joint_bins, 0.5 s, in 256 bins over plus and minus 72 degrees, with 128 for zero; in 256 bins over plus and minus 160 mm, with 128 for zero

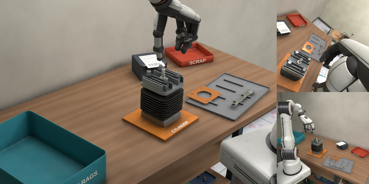R joints -48 2 104 -70 118 86, 420 216 319, 0 1 -100, 25 -97 -1, 73, tips 21 19 177, 33 113 178, 9 113 178, -14 57 94, -30 55 85. Torso joints 508. Base. Camera -661 964 904, 75 -44 -49, -49 -87 2

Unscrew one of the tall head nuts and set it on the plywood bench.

136 140 118 130 137 139 61 128 138 128 128 113 128 128 114 128 128 128 128 128 128 128 128 128 128 128
